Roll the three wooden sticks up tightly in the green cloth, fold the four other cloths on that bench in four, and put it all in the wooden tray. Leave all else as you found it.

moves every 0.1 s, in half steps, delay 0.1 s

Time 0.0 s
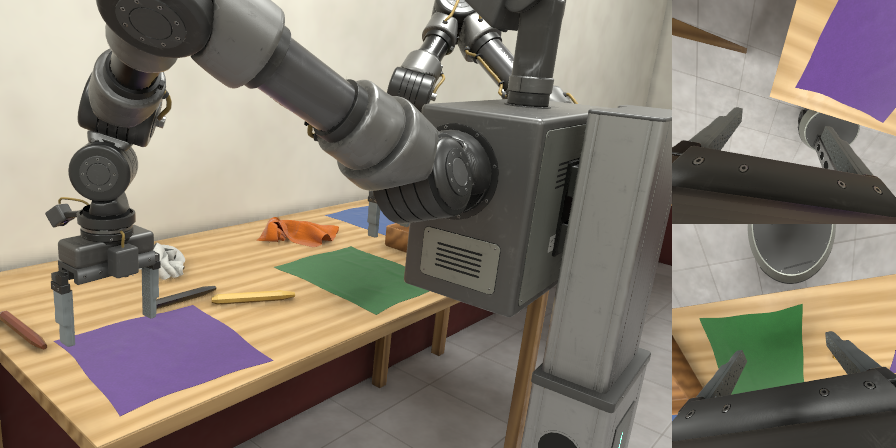C516 R539595565500600500437500422110e568482600 L435599440500600500563500578110e465491400

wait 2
L492498498501498502500
L481496493505496505500
L468494486506494510500
L460494478507490512500e510526457
L449494473511488515500e513538446
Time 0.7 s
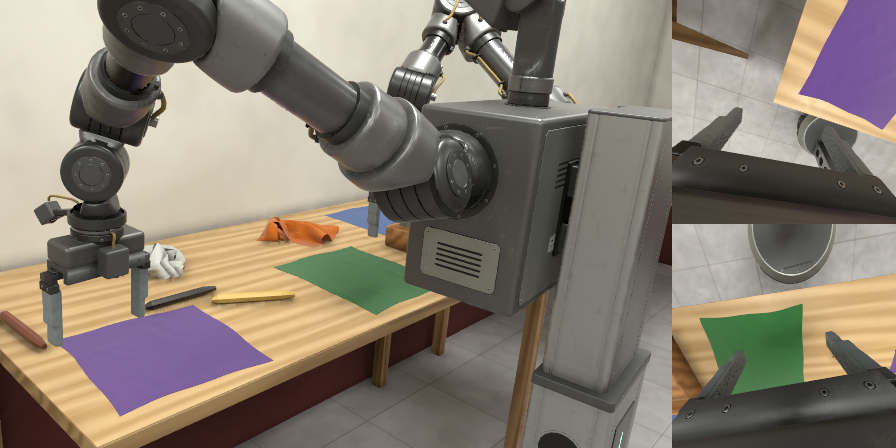C516 R539595566500600500437500422110e568482600 L431598439495600503560500580110e466492397

L440498467512484517500e515548440
L435500462514482518500e517554438
L432504459514482518500e518566436
L430512458516482520500e515580440
L431522461514480518500e511592445
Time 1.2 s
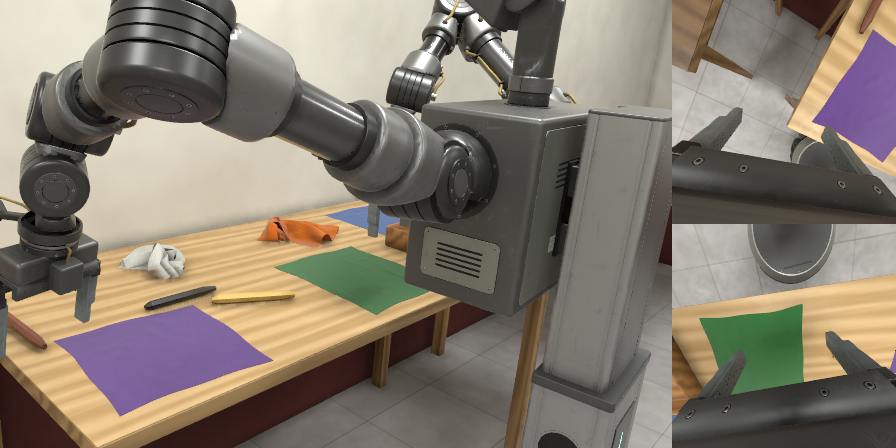C516 R539595565500600500437500422110e568482600 L415598429480597513548498588110e470505382

L434532467515480516500e505604456
L438544477513482514500e497610470
L440554492512486511500e489616485
L444560511511488507500e481622504
L448564535509492504500e470622523
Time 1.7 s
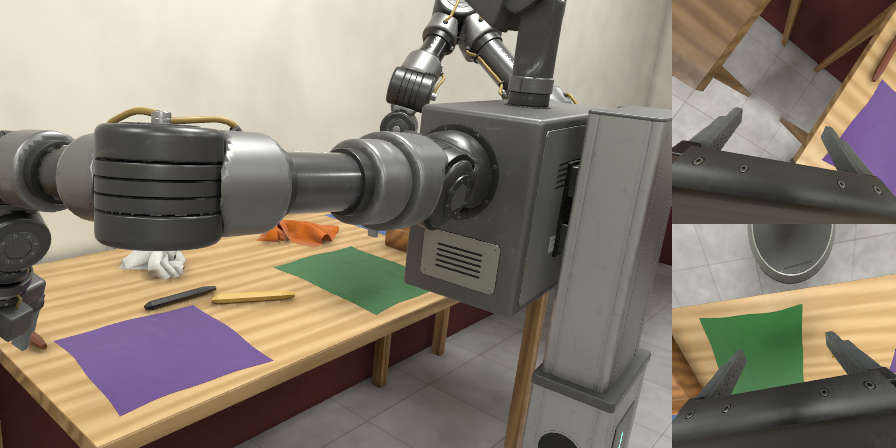C516 R539595565500600500437500422110e568482600 L399608424466592521536492593110e471531373

L451564556507496504500e465612541
L451556581505502503500e456598561
L457548599504508501500e450588578
L462534614501512502500e447570592
L467522626498514501500e446554602
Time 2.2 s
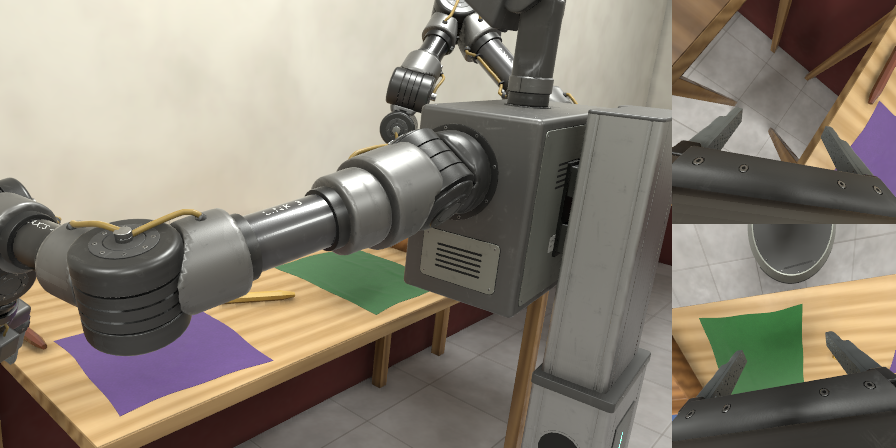C516 R539595565500600500437500422110e568482600 L386623444465590527538487592110e458562390

L470508631495516503500e449536607
L476494632495520503500
L483482630495522505500
L489472623493522504500
L491466611493520504500
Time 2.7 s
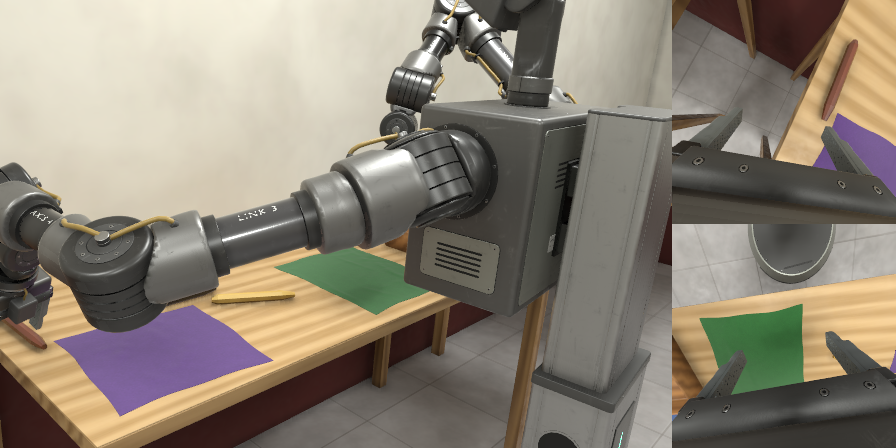C516 R539595566500600500437500422110e567482600 L380621477468590529553492584110e446566417

L496464600493518504500
L500464584495516505500
L500466568495514505500
L500474549495510505500
L502480535495508503500
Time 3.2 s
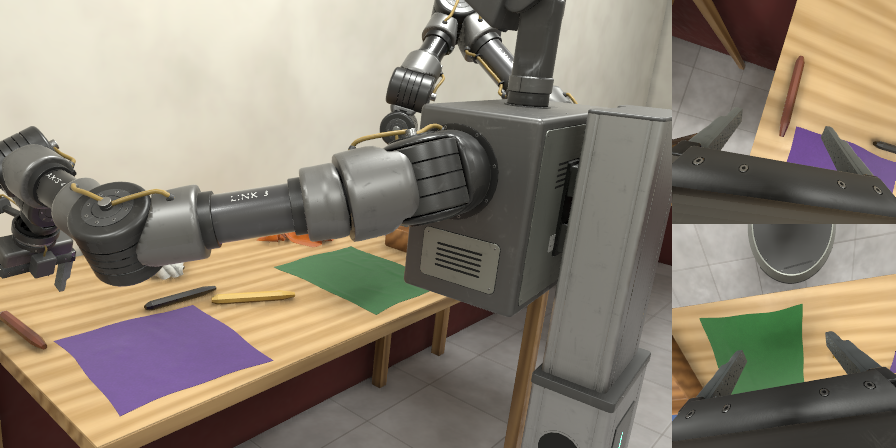C516 R539595566500600500437500422110e567482600 L380614496468591528564498577110e442562433

L502490519
L501496506
hold
hold
hold
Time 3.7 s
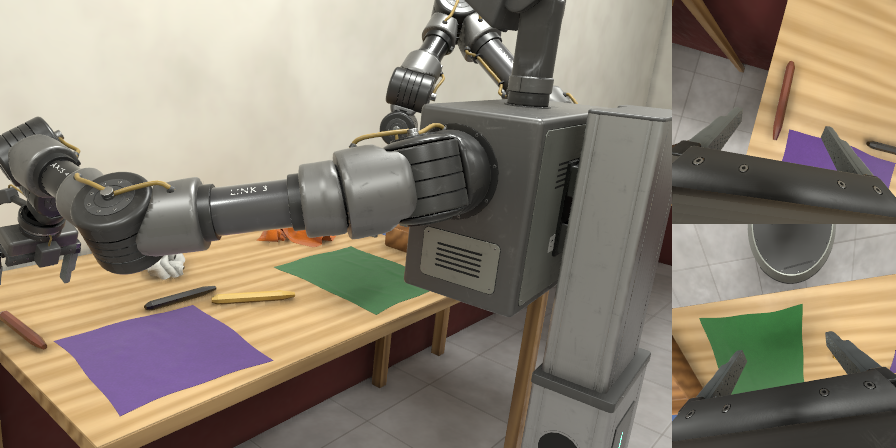C516 R539595565500600500437500422110e568482600 L380612499468591528566500575110e441560438

R498502501500504500500
R492502500498508500496
R484506498498516501500
R474508498496524501493
R467510498496530501500
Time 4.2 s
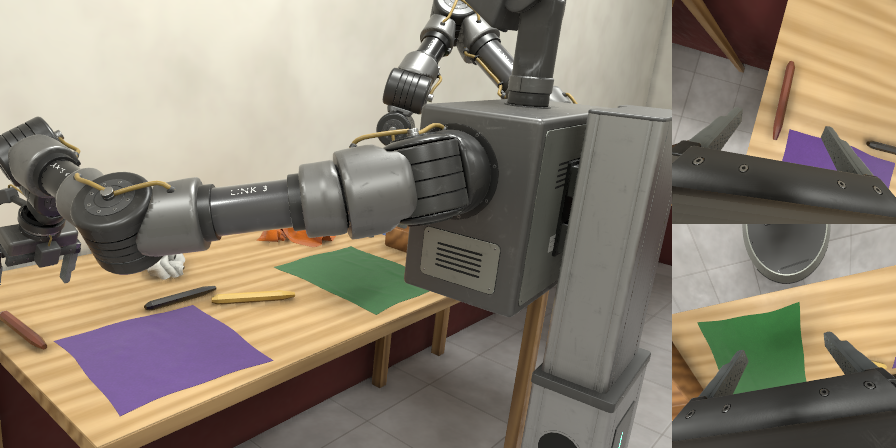C516 R537596565499600499431499427103e567483601 L380612499468591528566500575110e441560438

R463512499496534501496
R464514497496536501500
R462514497494538501496
R462512497493538502500e484518500
R461512499495536503497
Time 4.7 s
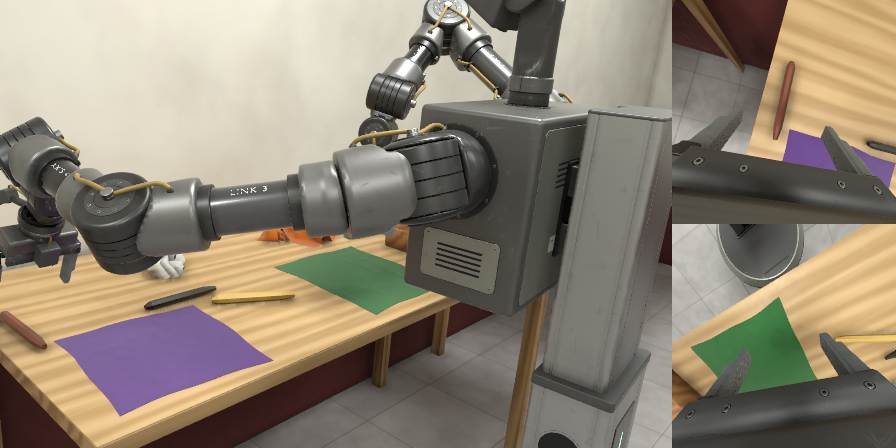C516 R528600565498600494412496452095e563488602 L380612499468591528566500575110e441560438

R462512497495536503500
R462514497494536501496
R461514499494538501500
R461514499496538501497
R461512499495536503500
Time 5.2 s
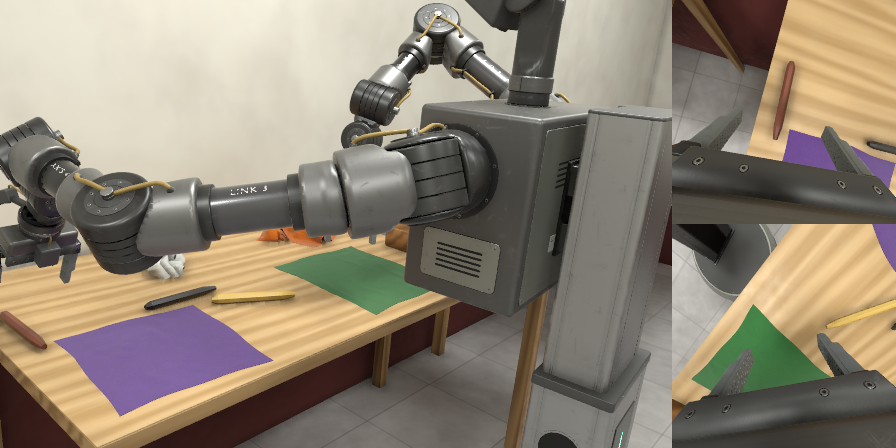C516 R518603564495599491402494483085e558493603 L380612499468591528566500575110e441560438

R462512497495536503496
R464512497496536501500
R464514497496536501496
R461514499493536502500
R462514497493536502497e484520496
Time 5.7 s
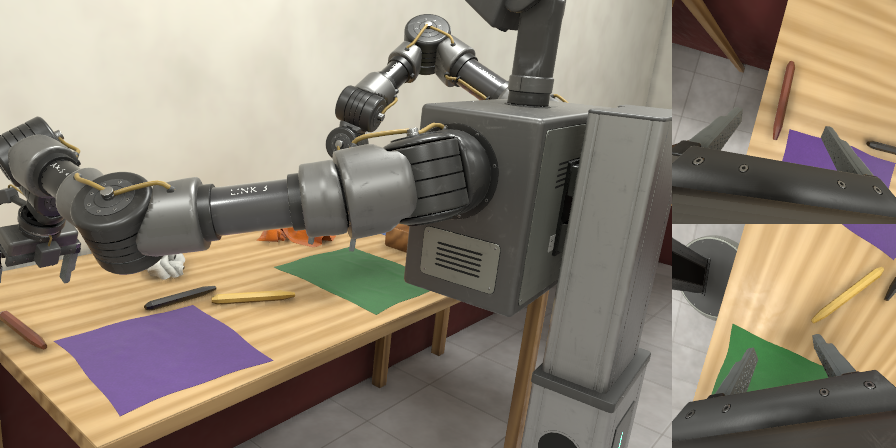C516 R508606564491599489401492515077e554499603 L380612499468591528566500575110e441560438

R462512497493536502500
R462512497496536501496
R462512497496538501500
R461512499496538501496
R463514499495536503500
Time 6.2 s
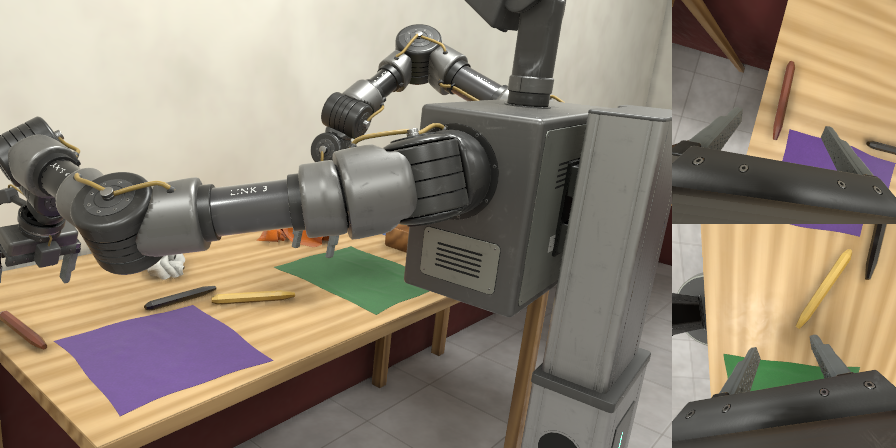C516 R498610563486598488412493546066e550505602 L380612499468591528566500575110e441560438

R461514499495536503497
R462514497494536501500
R462512497494536501496
R462512497495536503500
R463512499495536503496
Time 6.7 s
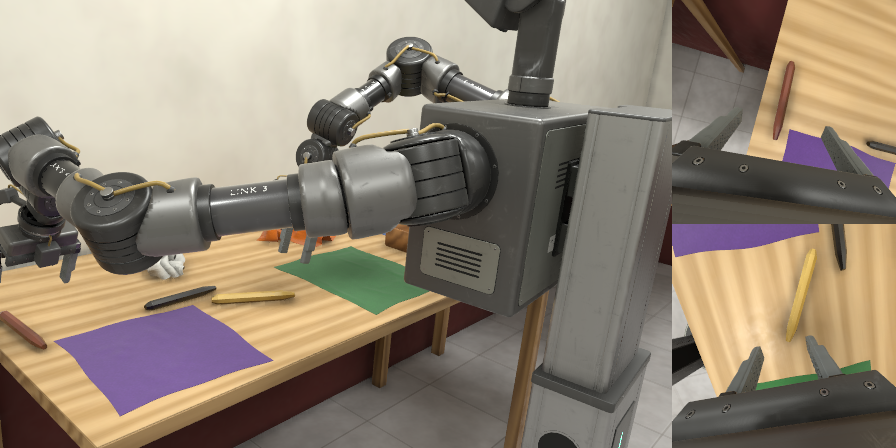C516 R488613562481598488431495572059e546511600 L380612499468591528566500575110e441560438

R464514497496538501500
R462512497496536501500
R464512497496534501500
R467510498495532503496
R473508500495526503500
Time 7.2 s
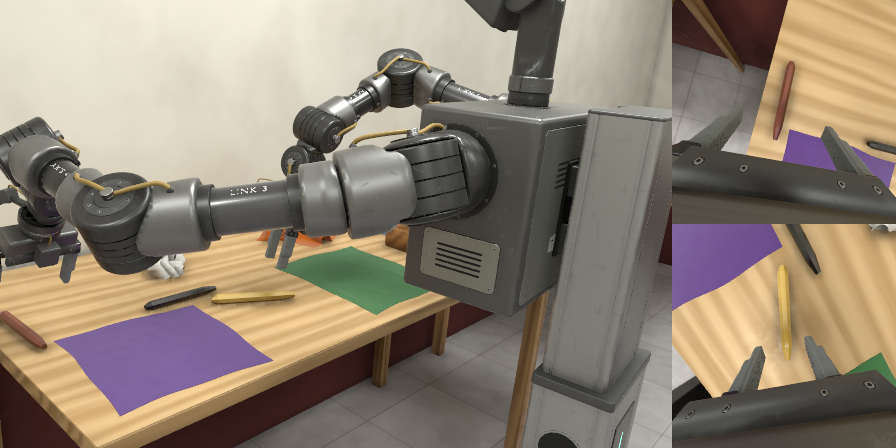C516 R479616562477597491456498590051e541518597 L380612499468591528566500575110e441560438

R480506499498520501500
R486504499498514500500
R490504498498508500500
R496502501500504500500
hold
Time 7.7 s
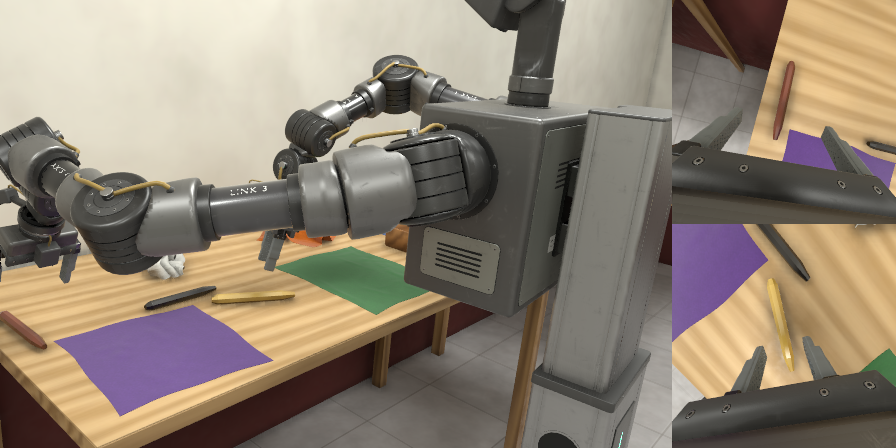C516 R475618561476597492469500595051e539521595 L380612499468591528566500575110e441560438

hold
hold
hold
R499504498 L500504502500500500495
R499510498500500500497 L497512505e500496500
R495518497 L492524508e500494502
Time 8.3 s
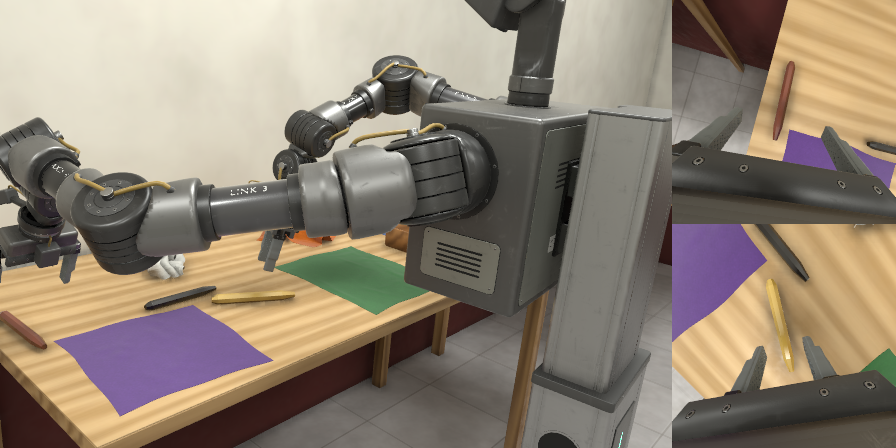C516 R474618561475597492470500595051e538521595 L380612500468591528566500575110e441560438

R491526496 L487534509500500500495e501500506
R489534495 L483544512e502508517
R489538493 L480550514500500500495e502512525
R487540495 L482552516
R487540493500500502497 L482552516500500502495
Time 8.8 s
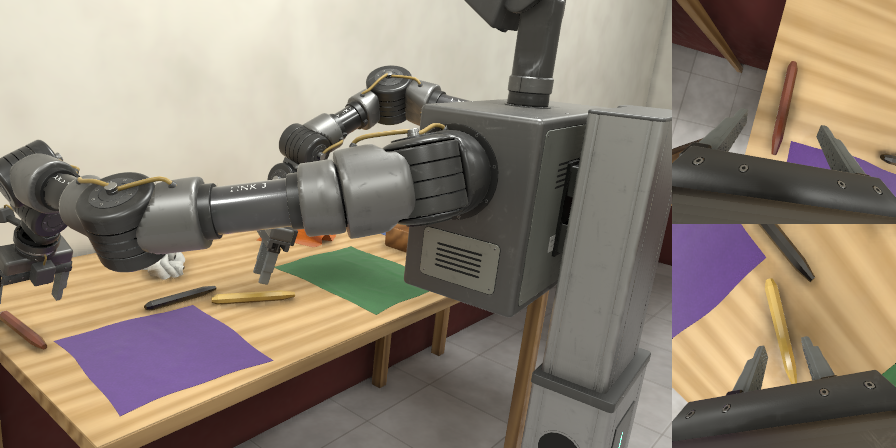C516 R472626560476597492470500595048e536527593 L376623502469591528566500575097e441561441

R489538495 L484550515
R493534496500500500497e491520487 L485546511500500500495
R495528497 L489538510
R495522497 L490528508502500500495
R498516500 L495520505
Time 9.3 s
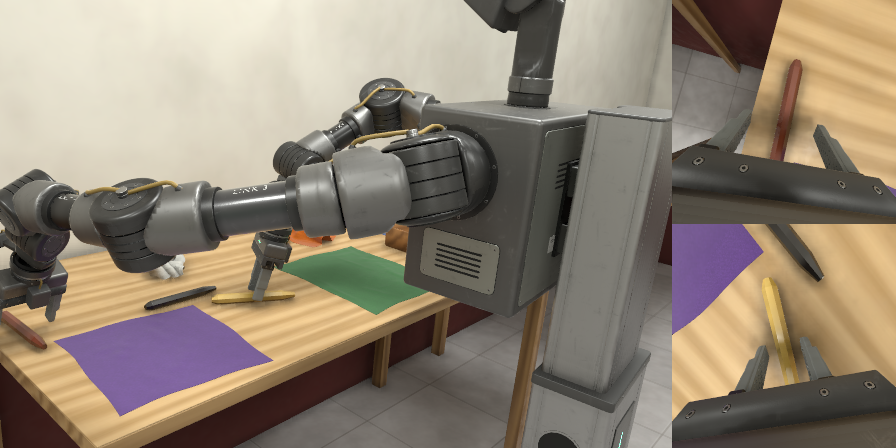C516 R470635559475597492470500595045e533533590 L372634506469591528566500575082e442564450

R500510502 L498512501500500502495
R500504500
L500500502500500500495
hold
L500500500500500500495
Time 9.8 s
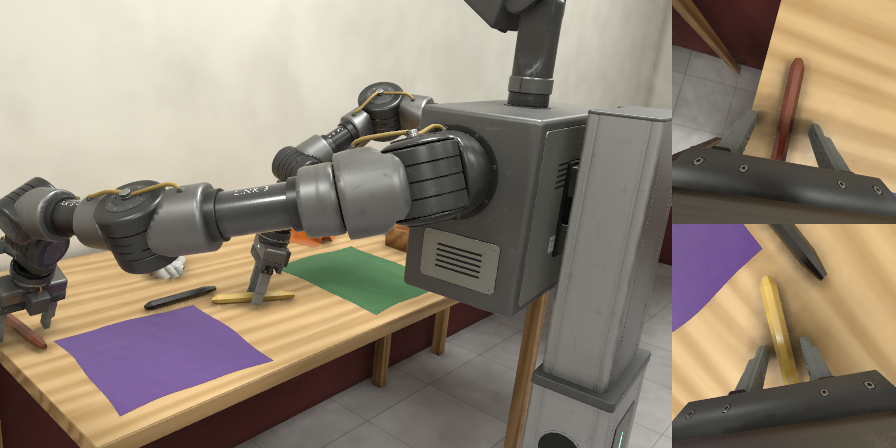C516 R469637559475597492470500595045e533535589 L371636506468591528566500575072e443565452

hold
R500500500500500500495 L500500500500500500495
hold
L502498500500500500495
R500500500500500500495
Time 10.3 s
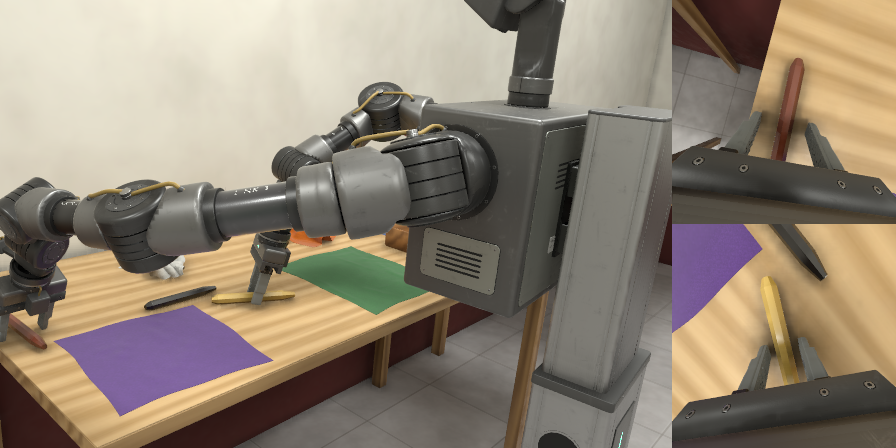C516 R469637559475597492470500595040e533535589 L371636506468591528566500575057e443565452

L500500500500500500495
R502498500500500500495 L500500500
L500498500500500500495
R500500500500500500495 L500498500
R500500500 L500500500500500500495
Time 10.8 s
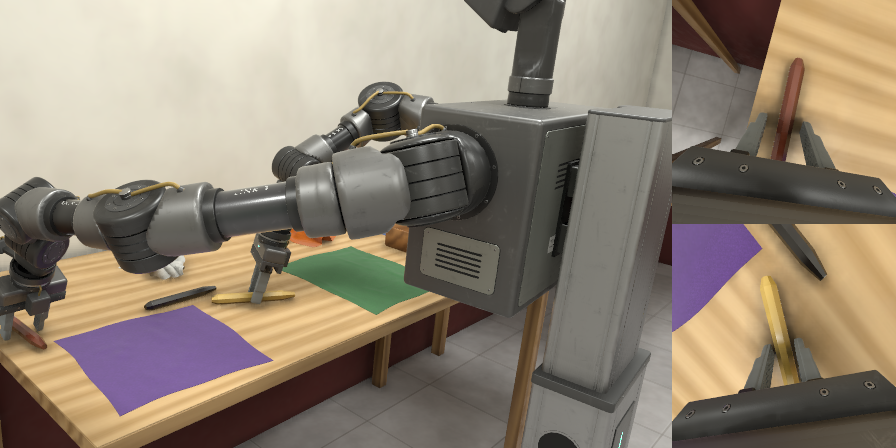C516 R469636559475597492470500595025e533535589 L371636506468591528566500575047e443565452

R500500500500500500495
L500500500500500500495
R500500500500500500495
L502498500500500500495
hold
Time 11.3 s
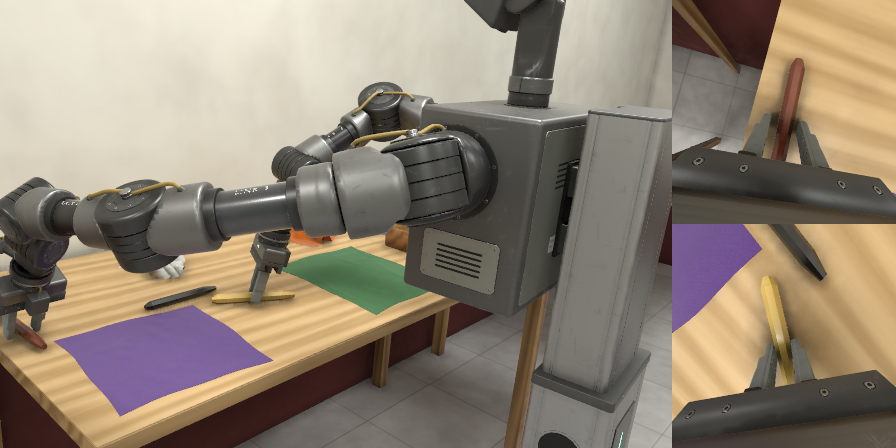C516 R469637559475597492470500595021e533535589 L371636506468591528566500575032e443565452

L500500500500500500495
L500500500
L500500500500500500495
hold
L500500500500500500495
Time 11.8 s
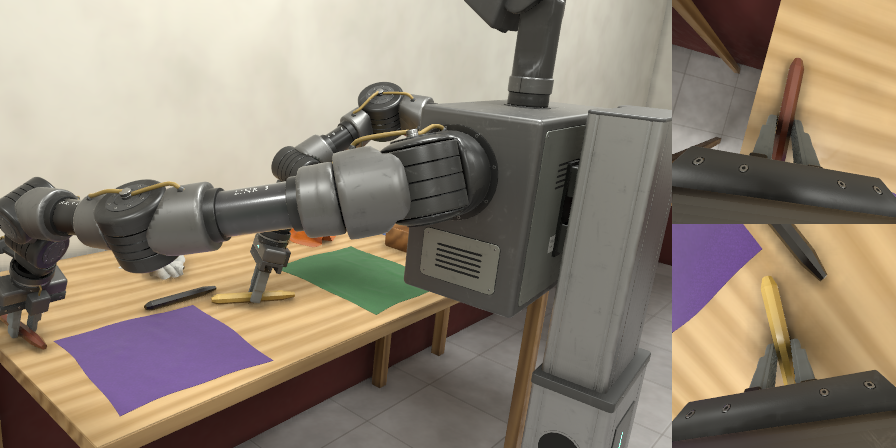C516 R469637559475597492470500595021e532535589 L371636506468591528566500575022e443565452

hold
L500498500500500500495
hold
hold
hold
L502500500
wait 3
R502494500 L502490500
R502488500 L504476499
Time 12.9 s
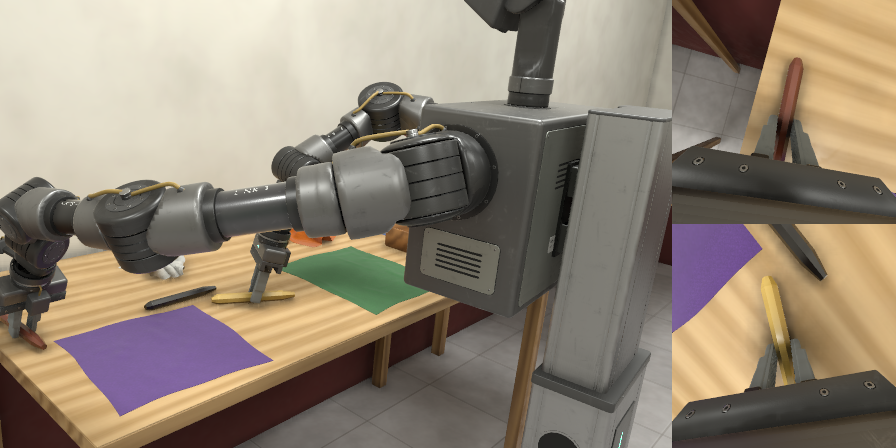C516 R469637559475597492470500595021e532535589 L371636506468591528566500575020e443565452

R504478501 L511454497
R506468501 L520438495500502500500
R507458504 L540430495500512500500
R508454502 L558434500500524500500
R511454505500498500500 L569454504500532500500
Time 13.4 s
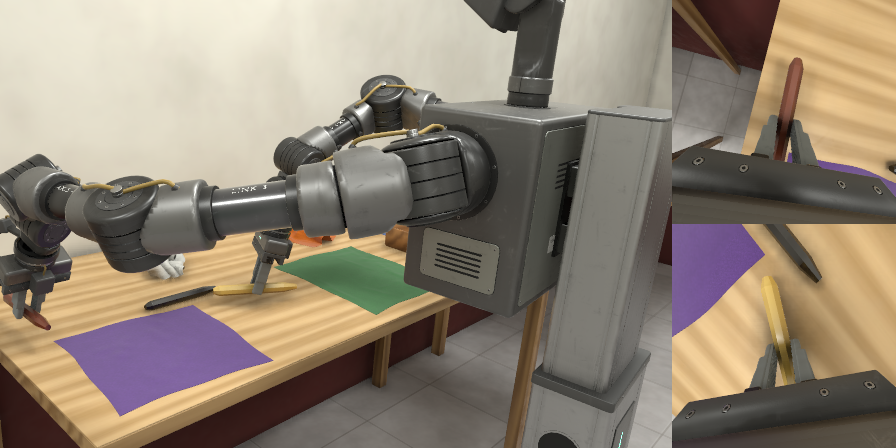C516 R470631559475597492470500595021e534531590 L375625506469591529568500573020e442562445

R517458508500494500500 L572472509500536500500e498488456
R521460513500492500500 L573484512500540498500e500484459
R527464517500490500500 L575488514500540498500e499478463
R535472519500486500500 L575490512500540498500e498474467
R536478521498484500500 L575488512500540498500e499476471
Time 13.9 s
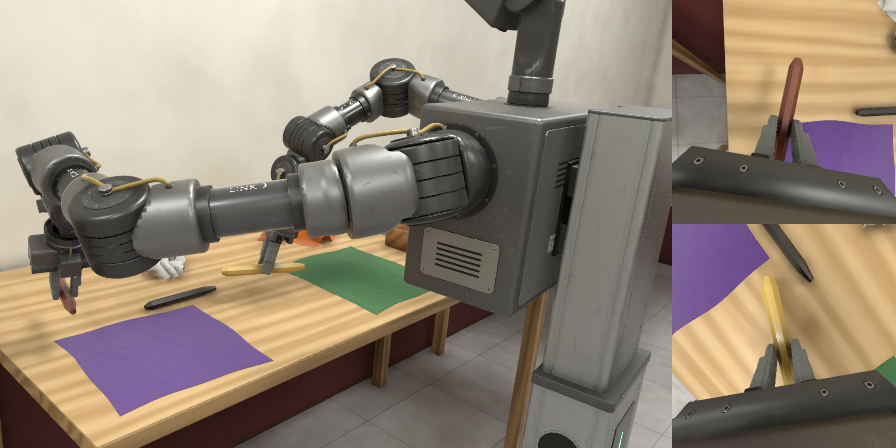C516 R475620562476597491465500594021e538522595 L393617508479590537587501549020e442559433

R537482524498484500500 L573486512500540498500e500476475
R539484524500484500500 L573488512500540500500e501482480
R540486522500482500500 L573488512500540500500e499482487
R540486522500482500500 L573488512500538498500e498480491
R539486524500482500500 L573488512500538498500e497480495
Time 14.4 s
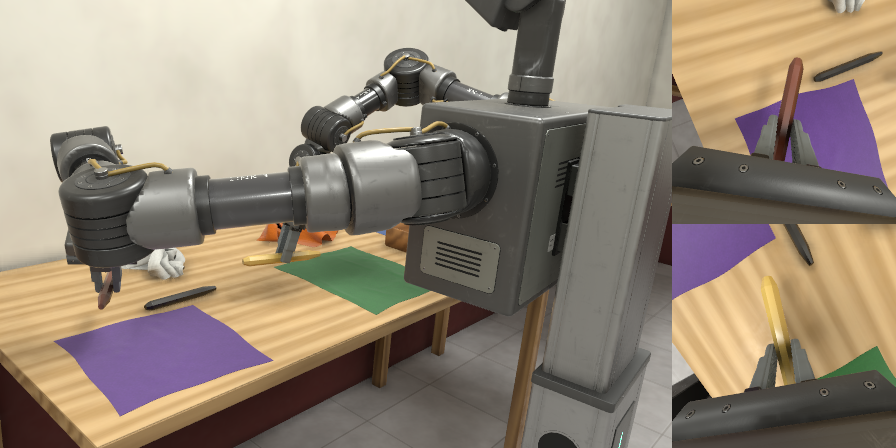C516 R484616567477597487452500588021e546517604 L411614511492591542599501517020e441554427

R539486524500482500500 L573488512500540500500e496478499
R539486524500482500500 L571488511500540500500e498478500
R537484524500484500500 L571486511500538500500e496480507
R539484524500484498500 L571486511500538498500e496474509
R539486524500482498500 L571488511500538498500e495476513
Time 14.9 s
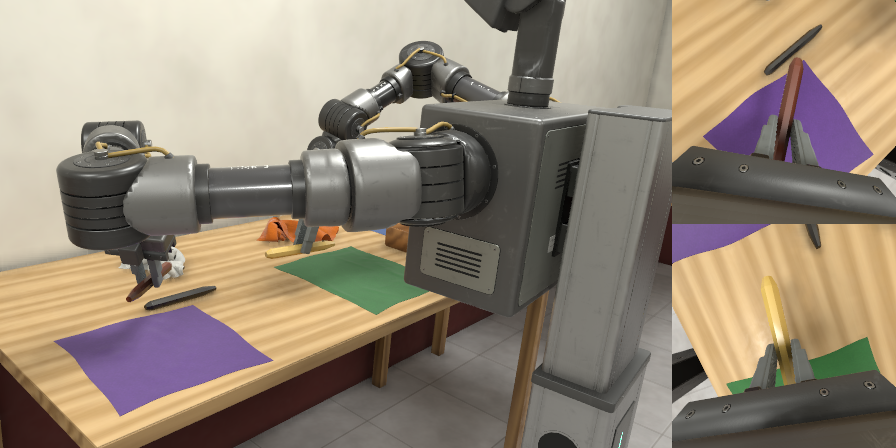C516 R494612573479596484439499579021e555512611 L429611514506591542599501483020e441549426

R539486524500482500500 L571488511500538500500
R540486522500482500500 L571488511500538500500
R538486522500484500500 L569488511500536500500e495482521
R532486520500486500500 L562488509498534500500e498476524
R527490517500488500500 L550490506498528500500e497480520
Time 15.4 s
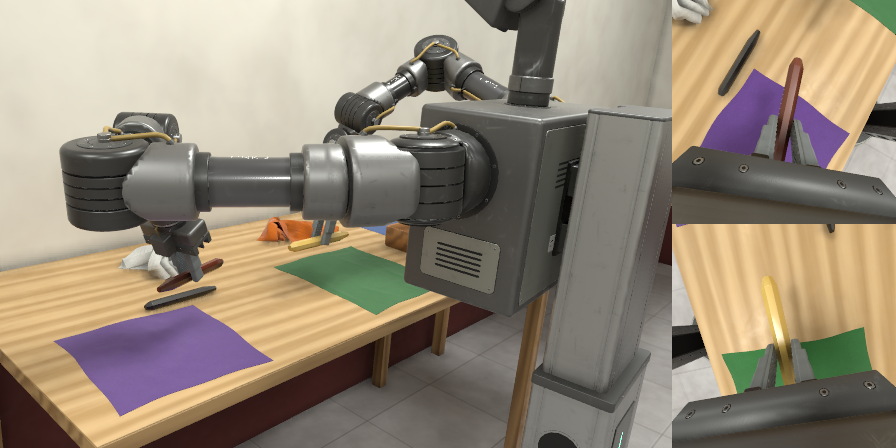C516 R503609579482597482427499569021e564508616 L447608517520591537588501452020e440544430

R521492513500490500500 L540494506500522498500e496490516
R517496508 L528498505500514498500
R507492506500496500500 L517494504500510500500
R506500501e504506507
R502500500
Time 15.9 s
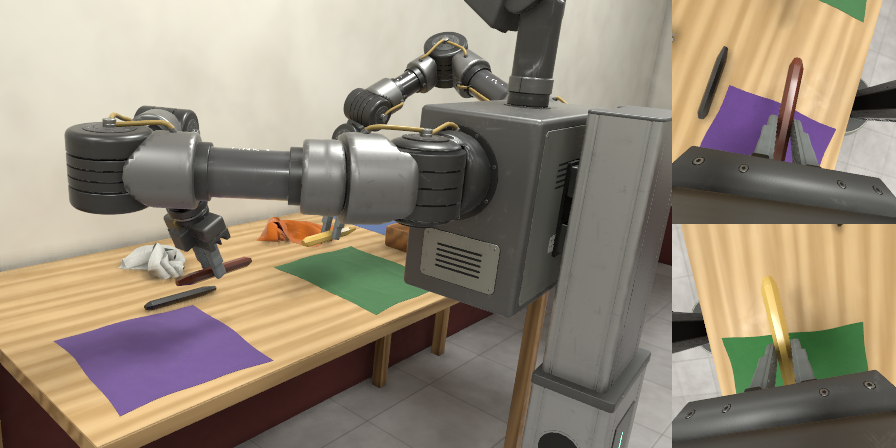C516 R508607582483597480423499563021e569507619 L456607518526591533578500438020e440542434

hold
hold
L500498500
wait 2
L500498500
hold
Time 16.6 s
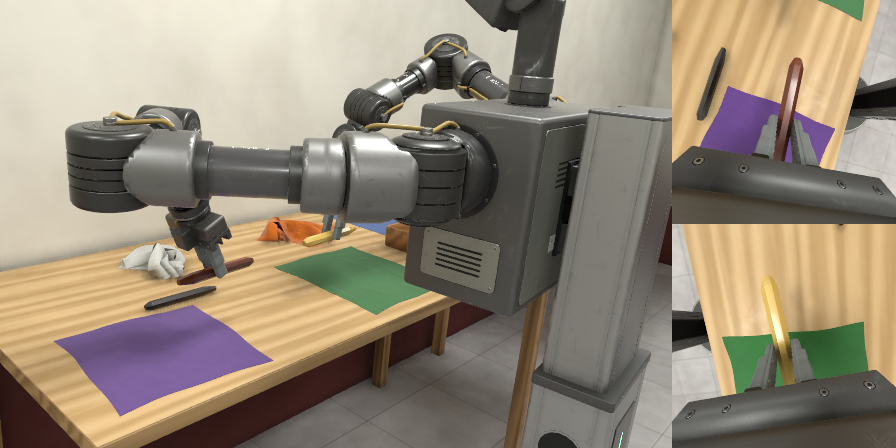C516 R509607582483597480422500563021e569507619 L457607518526591532578500437020e440541435

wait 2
B500500498
B500500493
L502498500 B500500485
B500500477
B500500470
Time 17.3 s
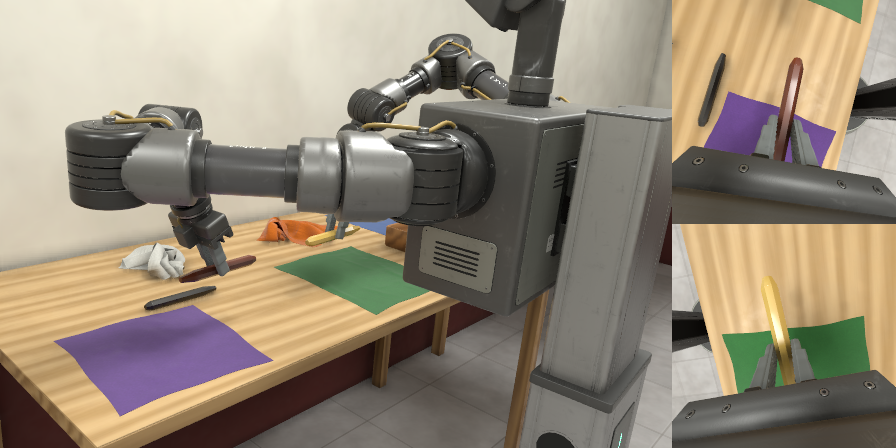C516 R512607585483597481425500566021e575507620 L458606523528591532575500434020e438541441

R503500503 L501500502 B500500463
L501500502 B500500456
B500500449
R502498500 B500500443
B500500438
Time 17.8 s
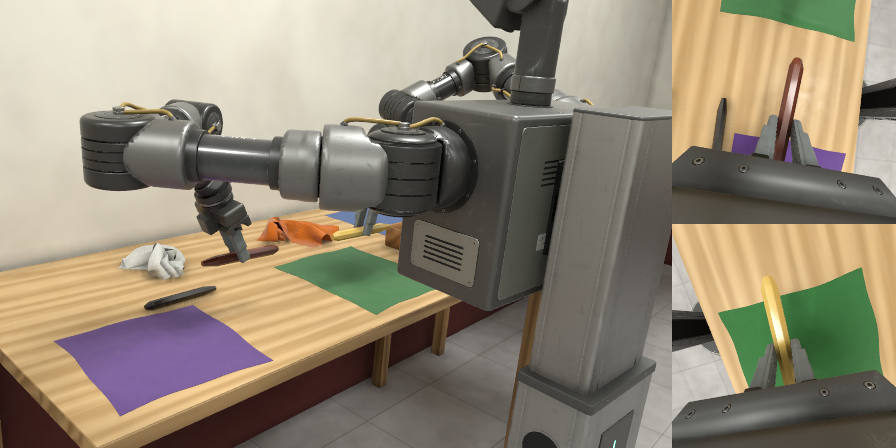C516 R529607596480597484436500577021e593507621 L466607543532591527564500423020e434541461

B500500434
L502498500 B500500429
B500500424
R502500500 B500500421
B500500420
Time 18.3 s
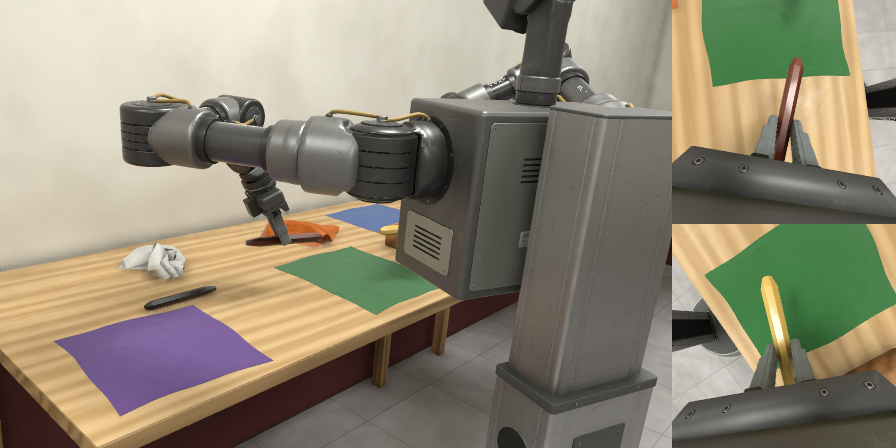C516 R561607608476597489458500591021e628507615 L487607573538591517542500409020e433541501

B500500418
B500500418
B500500417
B500500416
B500500418
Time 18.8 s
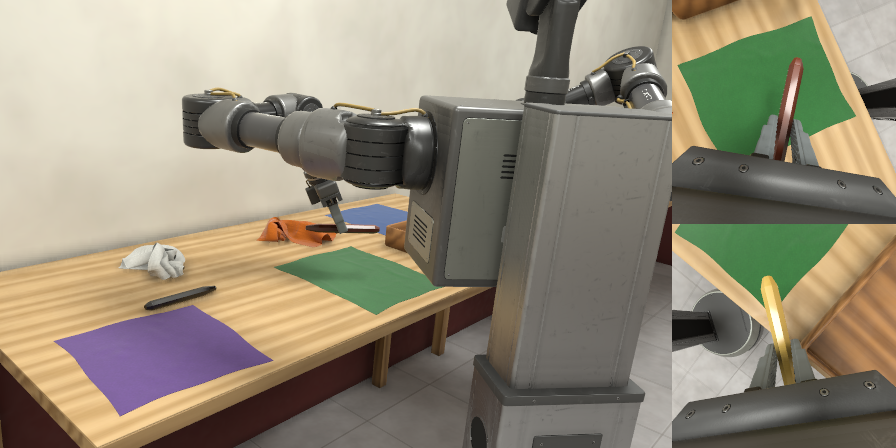C516 R601607610474597497488500599021e667507597 L520606600542591505512500401020e447541548

B500500420
B500500423
B500500427
B500500430
B500500435
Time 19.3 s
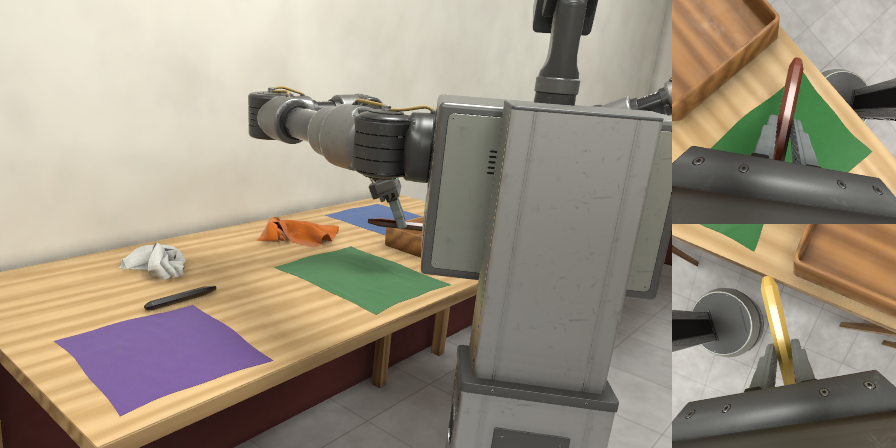C516 R638607601474597505518500598021e697507568 L557606615541591492483500402020e472541587

B500500441
B500500446
R498498500 L498500500 B500500452
L498500500 B500500459
B500500466
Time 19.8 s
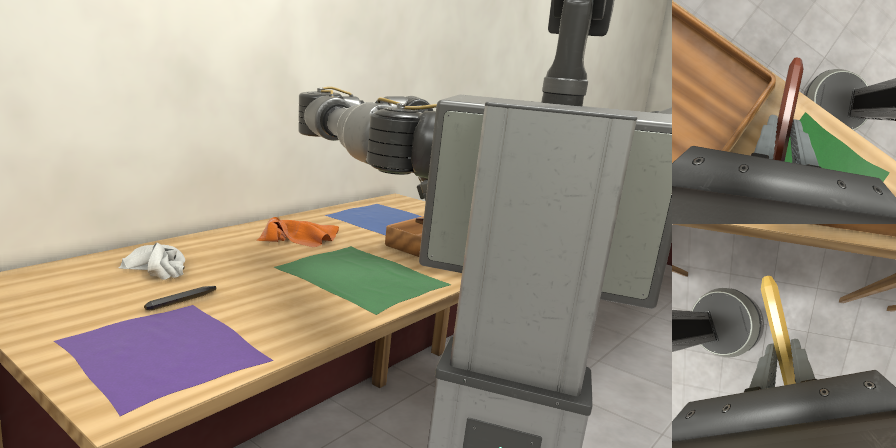C516 R661607588476597510538500593021e714507542 L585606619539591484462500407020e498541610

B500500473
R498500501 B500500481
L496500499 B500500488
R496500501 B501500496
B509500499
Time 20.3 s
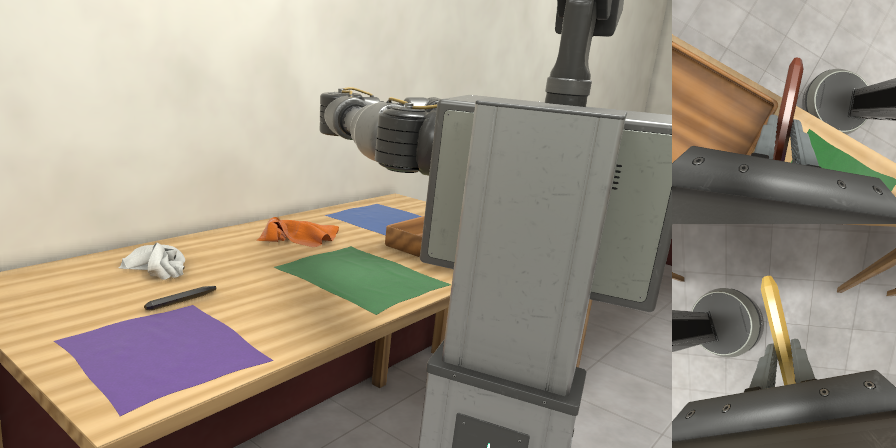C516 R669607582477597512545500589021e719508531 L595607619537591481455500411020e510541618

B522500501
R503502505 B536500501
L506504510498500500500 B547500500
L504504507 B555500500
B559500500
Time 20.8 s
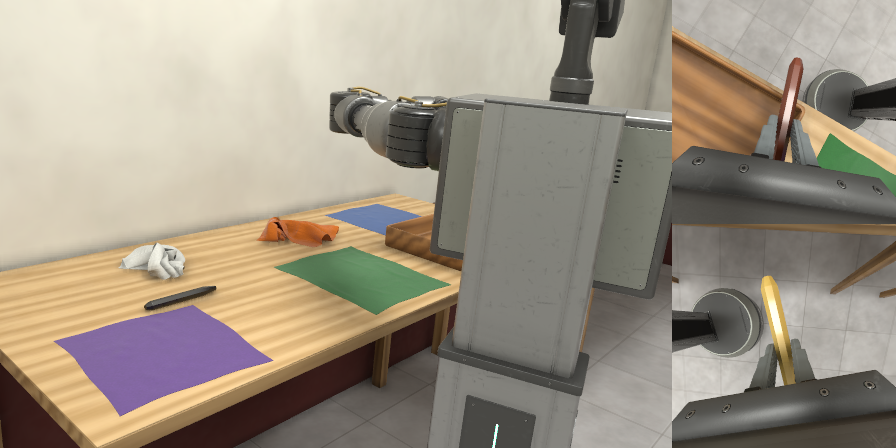C516 R677607597477597512545499589021e725507543 L603606634538591481455500411020e516541630

B559500500
B555500500
B547500500
B536500500
L497496495 B523500500
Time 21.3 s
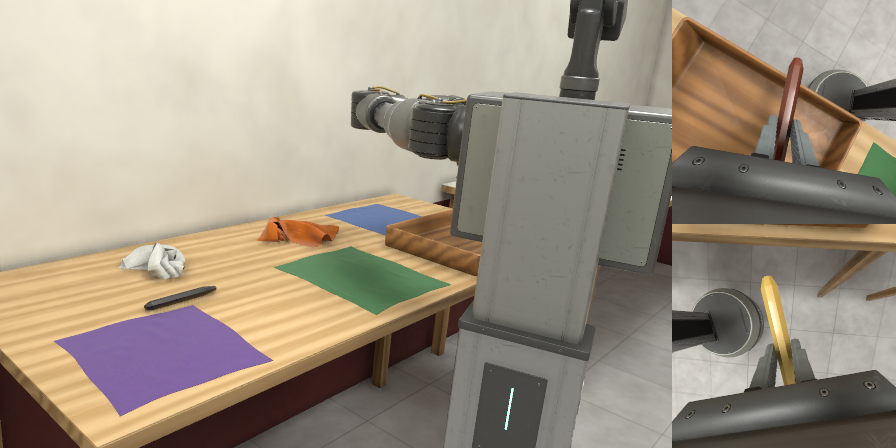C516 R691607626477597512545500589021e740507574 L617607662538591481455499411020e531541660

B509500501
B501500505
B499500512
B499500521
B500500530
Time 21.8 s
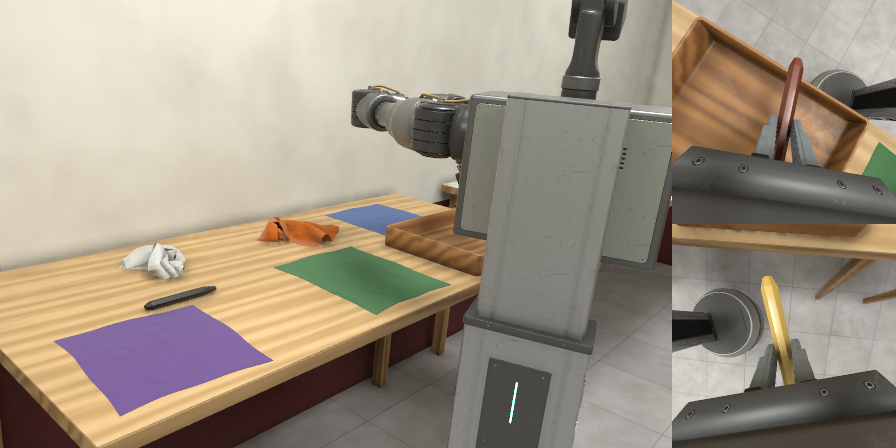C516 R689606628477597512543499590021e740507578 L614606663538591482457500409020e530541661

L497502503 B500500538
B500500545
R496498499 B500500551
B500500557
B500500563
